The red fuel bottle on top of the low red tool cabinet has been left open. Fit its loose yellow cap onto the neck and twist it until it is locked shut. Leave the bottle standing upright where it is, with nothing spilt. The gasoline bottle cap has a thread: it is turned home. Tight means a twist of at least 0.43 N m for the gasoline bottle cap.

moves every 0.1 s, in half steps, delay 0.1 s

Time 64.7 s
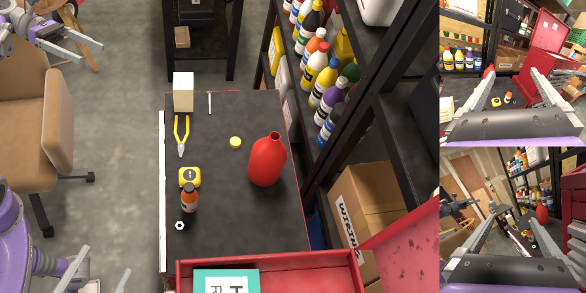C559 R458693302536507593583543465080e342677289 L432684423591507459464461415080e355678347

hold
R500492500 L500492500
R502476500e502482502 L502476500e502480500
R502460500500500498500e502464502 L502460500500500498500e506460499
R504454502e502454504 L504456502e508448499
R506466501e503458506 L506466501e510452499
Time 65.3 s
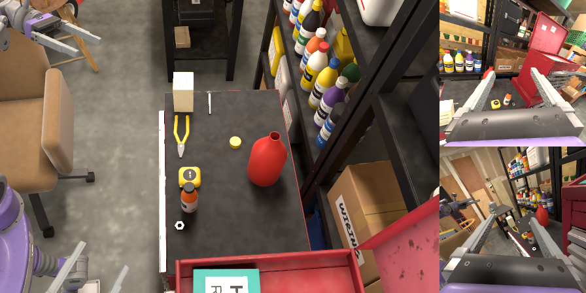C559 R458685302536507593583542465080e342671290 L432676423591506459464461415080e356671346

R500480500500500502500e502468504 L500478500500500502500e508464497
R494496499 L494494499
hold
hold
L496496500
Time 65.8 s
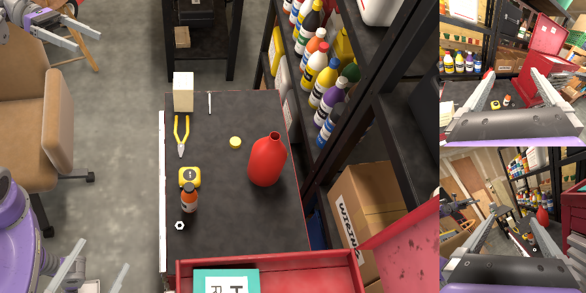C559 R457683302536507593583543465080e343668291 L432674423591507459464461415080e357667346

hold
L508502501502500502478
L514506501506500503500
L524512500515502507500
L542524500529504514500
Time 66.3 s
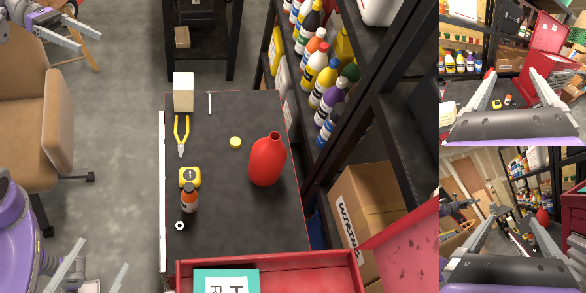C559 R458682302536507593583543465080e343667291 L434675423591510459465463414066e357667346

L564538503542506519500
L581554505552512522500
L589566506560516521500
L589574506564520519500
L585578507564524519500
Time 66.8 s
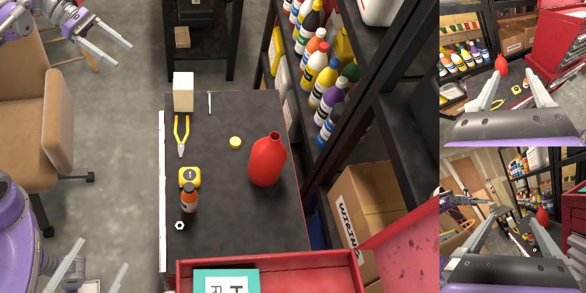C559 R458682302536507593583543465080e343668291 L456690424580546462456502410058e356665356

R500500500 L583580509564526517500
L581582509563528515500
L579584507563532513500
L577584507561534511500
L573582510561536509500
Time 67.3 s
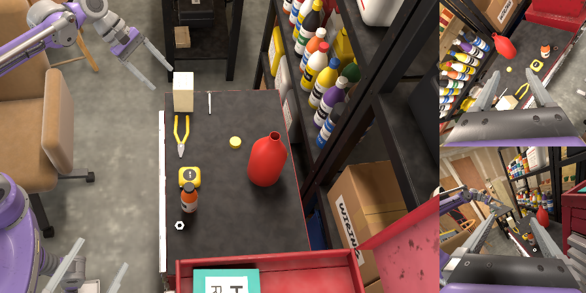C559 R458682302536507593583543465080e343668291 L478712426563574477432540439058e363665368

L571582510559538509500
L569582510557540507500
L567582508557540507500
L563580509557542507500
L561578509557542505500
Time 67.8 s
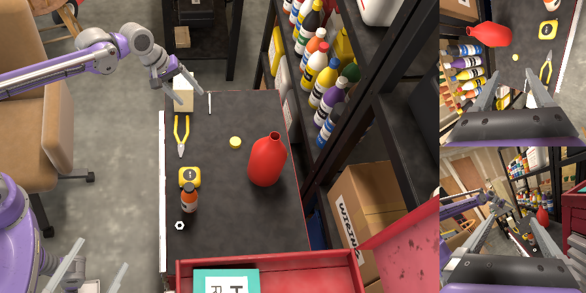C559 R458682302536507593583543465080e343668291 L496735429553585499415553496058e375668375

L559578509555544505500
L557578507555544505500
L555576507554544503500
L553574508552544504500
L549572508552546504500
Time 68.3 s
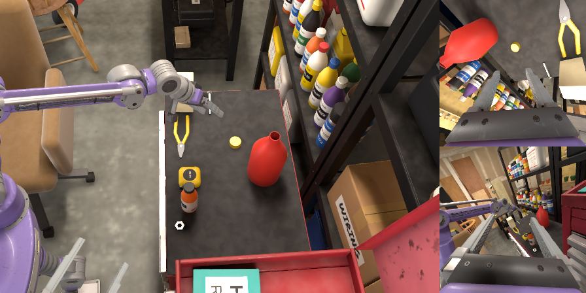C559 R458682302536507593583543465080e343668291 L512756431554582520425537554058e388673378

L547570506552546504500
L545568504552546504500
L545572504548542502500
L545582504534528501500
L543586504520516500500
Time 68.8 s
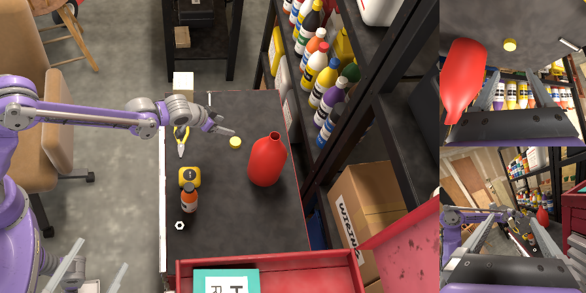C559 R458682302536507593583543465080e343668291 L523773432562572531451505587058e399679380

L530570503
L518546500
L508526499
L504514500
hold
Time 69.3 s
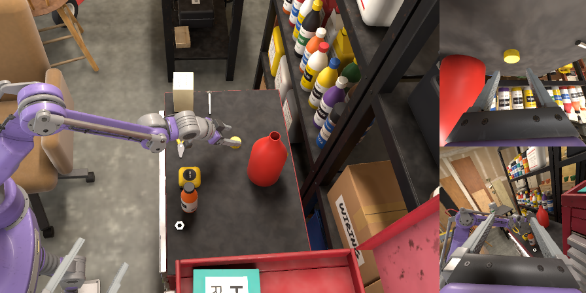C559 R458682302536507593583543465080e343668291 L529787433563570532455500589058e410689384

hold
hold
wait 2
L504506502
L506514503
L510526505
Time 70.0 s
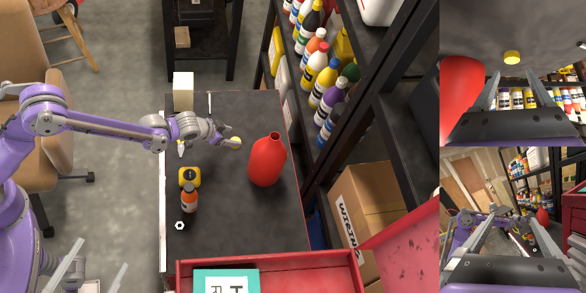C559 R458682302536507593583543465080e343668291 L530789433563570532454500589058e411690384

L510534505500500502500
L510538505
L508534503
L504526504
L502516502
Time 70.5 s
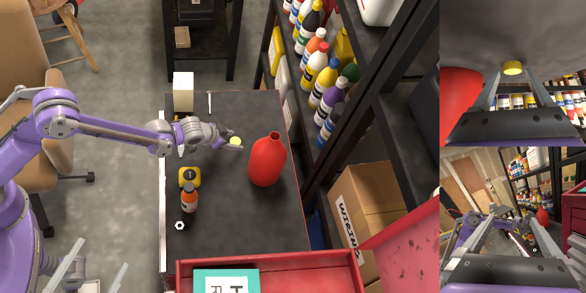C559 R458682302536507593583543465080e343668291 L532797434563571532454500589058e415695386

hold
hold
L500500500500500500460
L500500500500500500460
L500500500500500500460
L500500500500500500460
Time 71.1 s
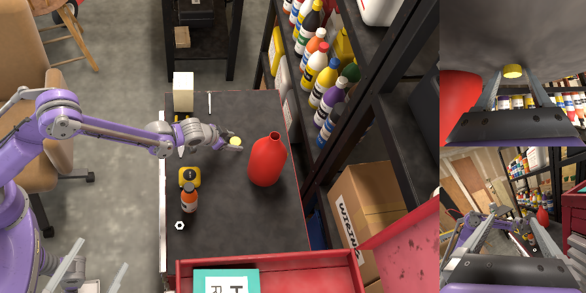C559 R458682302536507593583543465080e343668291 L532799434563571532454500589040e416697386

L500500500500500500460
hold
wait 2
L500488500
L500472500
L500446500
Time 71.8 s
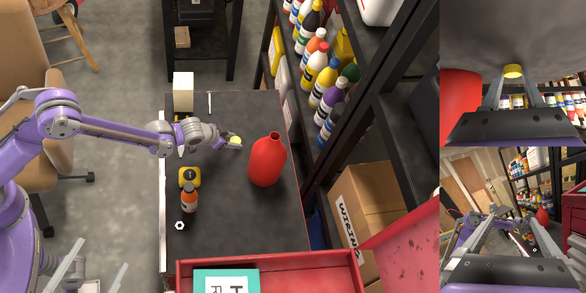C559 R458682302536507593583543465080e343668291 L532796434563571532454500589039e415695386

L500422498
L502396498500496500500
L504380496500492498500
L507374491502486498500
L513374485502482500500
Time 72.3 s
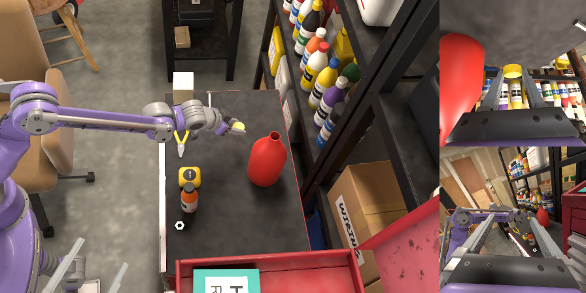C559 R458682302536507593583543465080e343668291 L533772434561571535451500587039e407686382

L522376476500476500500
L531382465500472498500
L544398448502468498500
L557416433502464498500
L567446420502466498500
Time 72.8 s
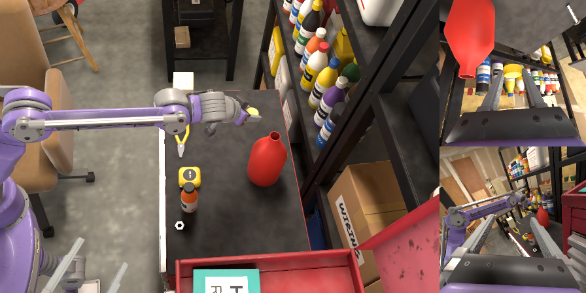C559 R457682302536507593583543465080e343668291 L541741424551571548431500572039e406684375

L569474418502472500500
L553494435502480500500
L535502459502490498500
L518504478500496498500
L509504489500498500500
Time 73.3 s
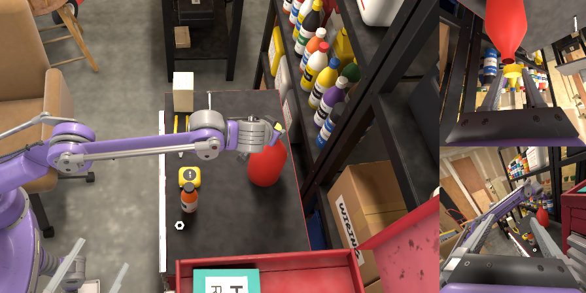C559 R458682302536507593583543465080e343668291 L554736408541571558418500558039e425704368

L503502494
hold
hold
hold
hold
hold
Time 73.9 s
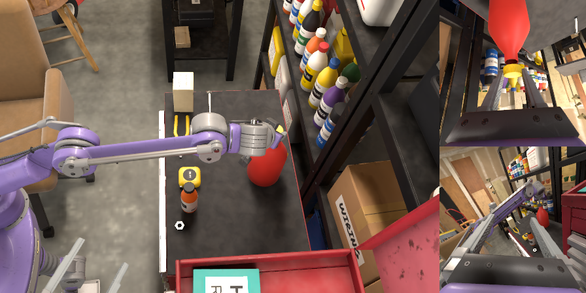C559 R458682302536507593583543465080e343668291 L555736407540571558418500557039e427708368

L502508502500500500508
L504514502
L502518502
L500522500
L500522500500500500508
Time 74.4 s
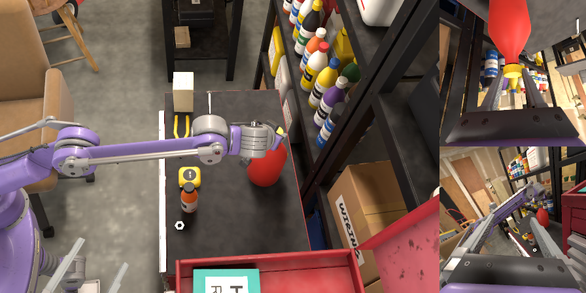C559 R458682302536507593583543465080e343668291 L555740407541571558418500557039e427707368

L500520500
L500518500
L500510500
L500506500
hold
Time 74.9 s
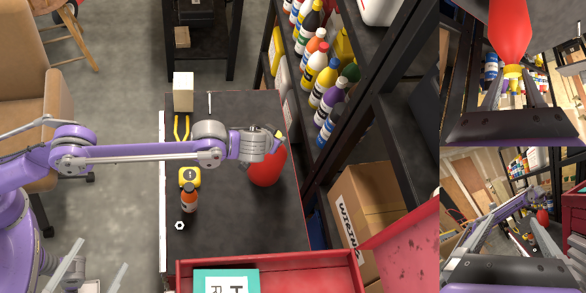C559 R457682302536507593583543465080e343667291 L555743407541570558418500557039e426705368

hold
L502506500498506500490
L502506500498514500500
L502506500498528500500
L502506500498540502500
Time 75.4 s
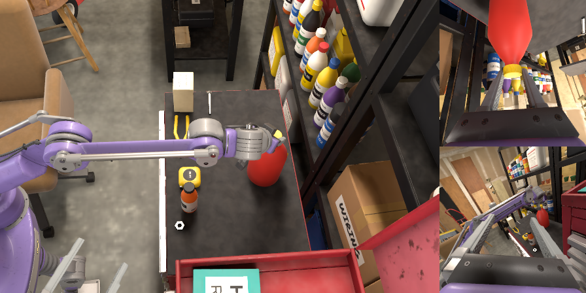C559 R457682302536507593583543465080e343668291 L555743407545570555423500563039e424702368

L504506498498552502500
L504506498498558500500
L502506498498562502500
L502506496498562502500
L502506496498562502500
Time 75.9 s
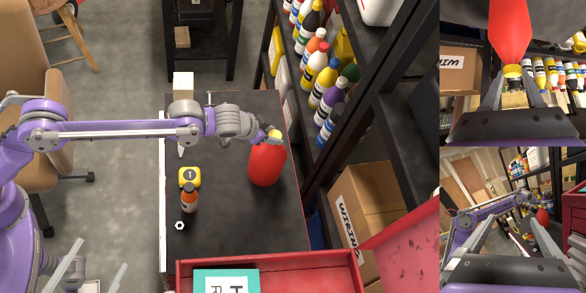C559 R457682302536507593583543465080e343668291 L556743406567570523468500595039e411688375

L502506496500562502500
L500506496500562502500
L500506496500562502500
L500506496500564502500
L500506496500564502500
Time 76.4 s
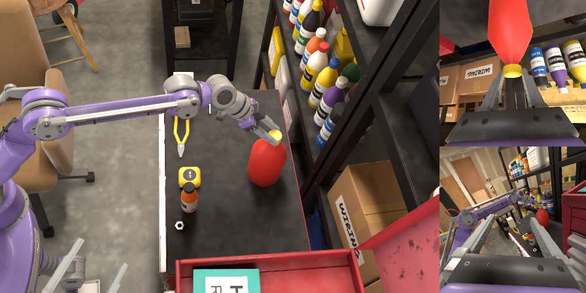C559 R457682302536507593583543465080e343668291 L556743405570570488518500598039e412690381

L500506498500558502500
L500506498500550502500
L500506500500534502500
L500506500500522500500
hold
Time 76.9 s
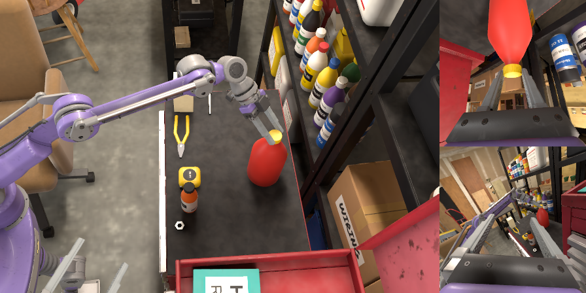C559 R458682302536507593583543465080e343668291 L555743404558570459557500582039e422707391

hold
hold
L500504502500500502513
L500502502
L502502500500494500500
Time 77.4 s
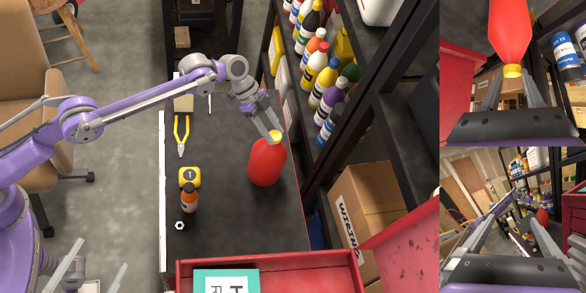C559 R458682302536507593583543465080e343668291 L555743404557571458559500581052e424712393

L502498500500484498500
L502498500497466494500
L502500502495450488500
L502502502494440482500
L500502504494434480500
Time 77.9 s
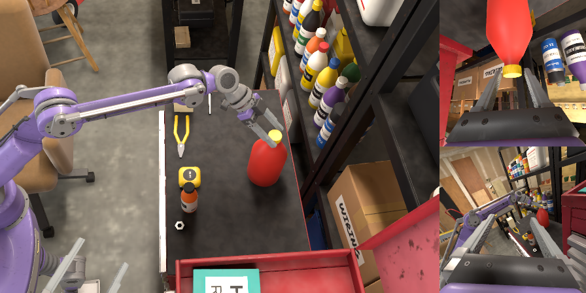C559 R458682302536507593583543465080e343668291 L556744405574564479528500596052e412692384

L500502504497436486500
L500500504499442492500
L500502504502446496500
L500502504502448500500
L500500504500450500500
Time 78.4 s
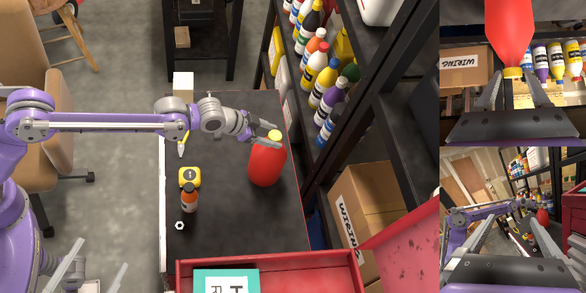C559 R458682302536507593583543465080e343668291 L556744406579557520476500597052e407685375

L501498506500460500500
L499500506500472500460
L498502504500486500460
L500504500500496500460
L500504500500504500461
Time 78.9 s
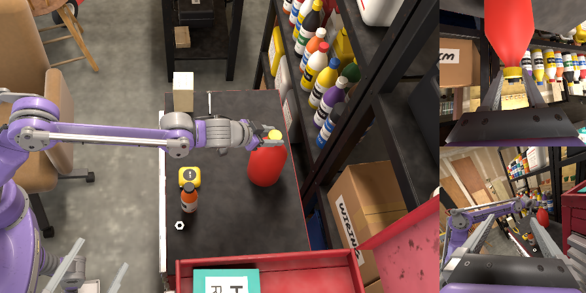C559 R458682302536507593583543465080e343668291 L556744406574557536456501590039e409686372

L500506498500512500500
L502508498500526502500
L502510498500538502500
L502510498500546502500
L502510496500552502500
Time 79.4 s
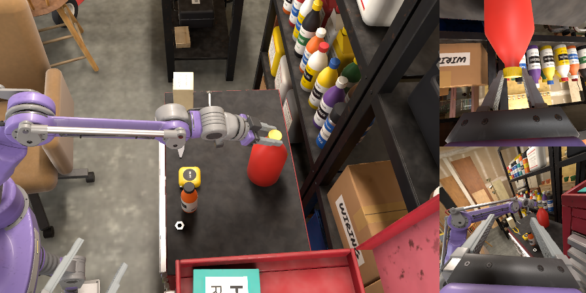C559 R457682302536507593583543465080e343667291 L556744406581557516480500598039e407685375

L502510496500554502500
L500510496500556502500
L500510496500558502500
L502510496500560502500
L502510496500560502500
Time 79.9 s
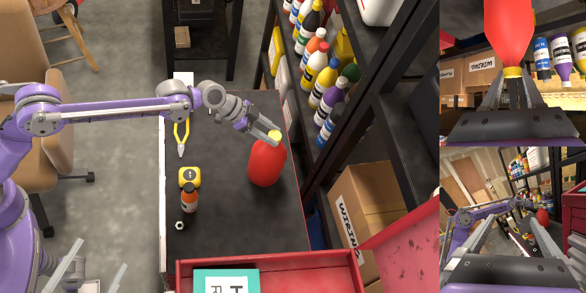C559 R457682302536507593583543465080e343668291 L556744405579557476529500596039e411690385

L500508496500558502500
L500508498500552502500
L500508498500546500500
L500508498500532500500
L500508500500520500500
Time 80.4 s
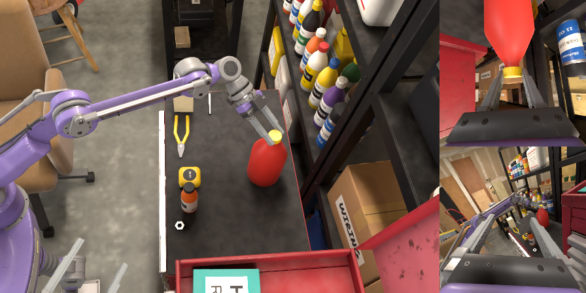C559 R457682302536507593583543465080e343668291 L556744404561557445567500575039e423711395

L500508500502512500500
hold
hold
L500506502500500502513
L500504502
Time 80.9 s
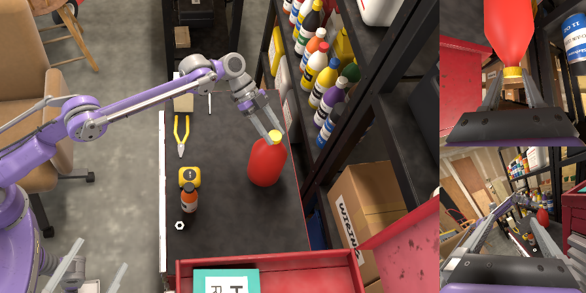C559 R457682302536507593583543465080e343668291 L556744404559557442570500571039e425716397

L502500502500492500500
L502498500502480500500
L502498500502462500500
L502500502500446500500
L501500506500430500500
